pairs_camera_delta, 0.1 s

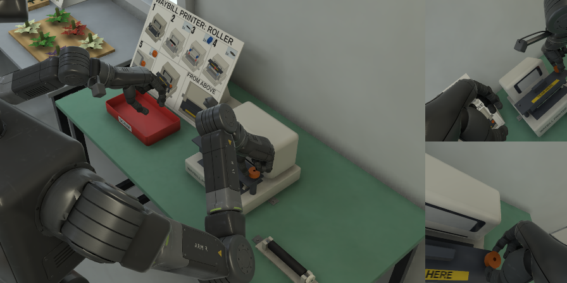R 103 71 1314, 0 74 67, 95 -21 22, 13, tips 15 26 124, 15 67 126, 7 43 74, -10 40 66, -21 39 60. L -151 -90 1324, 35 66 67, -84 54 -9, 28, tips 15 -25 124, 23 -68 125, 7 -68 125, -10 -40 66, -21 -39 60. Base. Camera 1052, -1 -75 -66

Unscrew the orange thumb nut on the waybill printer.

R: position x=+1 y=+1 z=+0 rotation rx=-0.7 ry=-19.4 rz=-17.3 grip=-4 thumb thumb_x=+0 thumb_y=+2 thumb_z=+0 index index_x=+0 index_y=-5 index_z=-1 middle middle_x=+0 middle_y=+0 middle_z=+0 ring ring_x=+0 ring_y=+0 ring_z=+0 little little_x=+0 little_y=+0 little_z=+0 | L: position x=+0 y=+0 z=-1 rotation rx=+0.1 ry=+0.0 rz=+0.0 grip=+1 thumb thumb_x=+0 thumb_y=+0 thumb_z=+0 index index_x=+0 index_y=+0 index_z=+0 middle middle_x=+0 middle_y=+0 middle_z=+0 little little_x=+0 little_y=+0 little_z=-1 | base forward=+0 left=+0 turn_left=+0.0
